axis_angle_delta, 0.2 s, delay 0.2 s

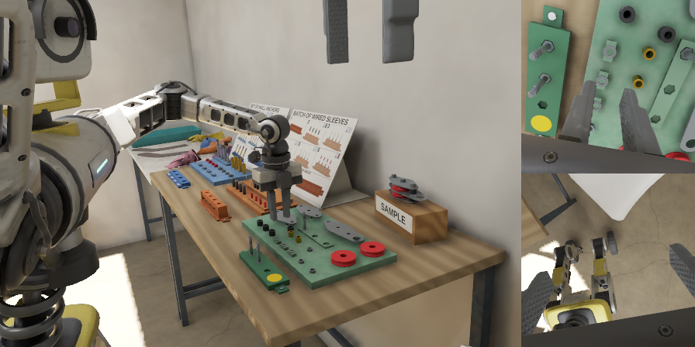R 398 -243 1309, 0 0 -100, 0 -100 0, 110. L 428 316 943, -1 0 -100, 97 25 -1, 24. Base. Camera 244 -584 1308, 15 95 -27, 98 -18 -9

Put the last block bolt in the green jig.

right position: 0.0 0.0 0.0
left position: 6.5 5.4 0.1; rotation: 0.67 -0.73 -0.11 0.2
base: 0.0 0.0 0.0
